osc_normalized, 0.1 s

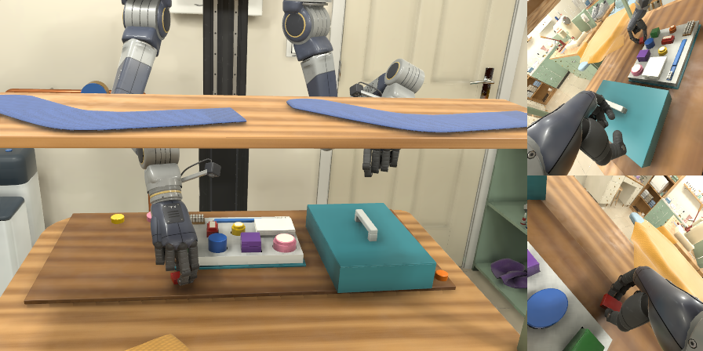R 641 -105 28, -1 0 -100, 96 29 -1, 19, tips 15 28 124, 24 62 125, 7 62 125, -10 40 62, -21 39 56. L 455 310 151, 0 0 -100, -82 58 0, 11, tips 18 -28 107, 17 -66 108, 6 -44 74, -10 -40 66, -21 -39 60. Base. Camera 1468 -67 541, -93 12 -35, 11 99 4

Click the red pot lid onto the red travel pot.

[-0.029, 0.009, 0.078, 0.000, -0.011, 0.056, 0.91, 0.000, 0.000, 0.000, 0.000, 0.000, 0.000, 0.000, 0.000, 0.000, 0.000, 0.000, 0.000, 0.000, 0.000, 0.000, 0.000, 0.000, 0.000, 0.000, 0.000, 0.000, 0.76, 0.000, 0.000, 0.000, 0.000, 0.000, 0.000, 0.000, 0.000, 0.000, 0.000, 0.000, 0.000, 0.000, 0.000, 0.000, 0.000, 0.000, 0.000]
